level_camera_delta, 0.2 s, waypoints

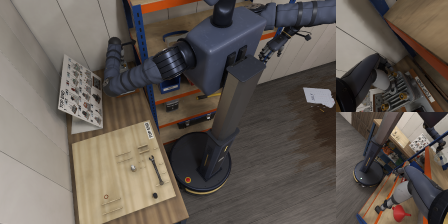R 576 893 955, 0 100 0, -88 0 -47, 96, tips 15 -12 123, 21 106 124, 4 106 125, -13 107 122, -28 104 102. L -331 946 1057, -1 100 0, 25 0 -97, 17, tips 15 -24 124, 15 -69 125, 6 -43 74, -10 -40 66, -22 -39 59. Base. Camera 1135, -3 83 55, 100 4 0

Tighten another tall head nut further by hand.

R500500500t500500500i500500500m500500500r500500500 L500502501500494500501t500500500i500500500m500500500r500500500l500500500 B500500500
